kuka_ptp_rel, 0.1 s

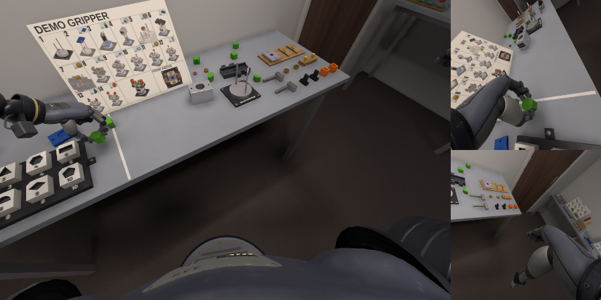R joints 115 98 -68 126 -97 108 -130, 340 -460 307, 0 0 -100, 87 -50 0, 96, tips 15 -12 123, 21 106 124, 4 106 125, -13 107 122, -28 104 102. L joints 68 76 -70 106 97 -54 -20, 508 321 80, 0 0 -100, -70 71 -1, 24, tips 15 -26 124, 24 -66 125, 6 -65 125, -10 -42 56, -22 -42 51. Torso joints 627. Base. Camera 119 -11 505, 54 -8 -84, -15 -99 0

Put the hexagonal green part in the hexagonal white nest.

L: PTP_REL {A1 -1.14, A2 2.72, A3 0.60, A4 -1.63, A5 2.44, A6 0.11, A7 -3.93}
L: GRIP(9.6)
